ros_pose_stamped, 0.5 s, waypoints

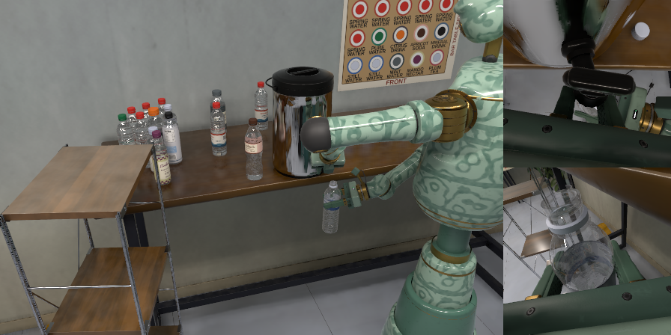R 422 140 973, 74 60 -32, 63 -78 0, 56. L 439 147 1100, 43 -44 -79, -69 -72 2, 25. Base. Camera -331 1273 1839, 63 -62 -47, -71 -70 -3
right_pose: {position: {x: 0.4222, y: 0.1400, z: 0.9735}, orientation: {x: -0.766, y: -0.270, z: -0.550, w: 0.195}}
right_gripper: {position: 0.0557}
left_pose: {position: {x: 0.4394, y: 0.1466, z: 1.1004}, orientation: {x: 0.879, y: -0.349, z: 0.298, w: 0.129}}
left_gripper: {position: 0.0255}
base: {forward: 0.0000, left: 0.0000, turn_left: 0.000}

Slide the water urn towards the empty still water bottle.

right_pose: {position: {x: 0.4210, y: 0.1407, z: 0.9740}, orientation: {x: -0.766, y: -0.270, z: -0.550, w: 0.195}}
right_gripper: {position: 0.0538}
left_pose: {position: {x: 0.4397, y: 0.1465, z: 1.1000}, orientation: {x: 0.880, y: -0.346, z: 0.301, w: 0.124}}
left_gripper: {position: 0.0455}
base: {forward: -0.0001, left: 0.0001, turn_left: 0.001}
